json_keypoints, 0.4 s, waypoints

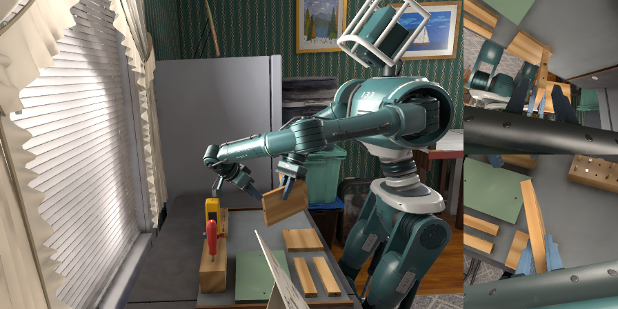R 381 -8 921, 37 23 -90, 50 -86 -1, 15. L 483 58 955, -60 -33 -73, 46 -89 2, 38. Base. Camera 555 1122 1351, 0 -97 -23, -100 1 -4
{"right": {"points": [336.3, -34.7, 1029.4, 371.9, 7.4, 921.3, 389.4, -22.5, 921.0]}, "left": {"points": [554.8, 97.1, 1043.0, 496.3, 32.0, 956.0, 469.6, 83.2, 954.8]}, "base": [0.0, 0.0, 0.000]}

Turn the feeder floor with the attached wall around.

{"right": {"points": [336.3, -34.7, 1029.9, 375.3, 0.7, 921.6, 385.3, -16.6, 921.4]}, "left": {"points": [554.1, 92.9, 1027.3, 488.4, 21.7, 950.8, 459.3, 71.6, 951.2]}, "base": [-0.1, -0.1, 0.000]}
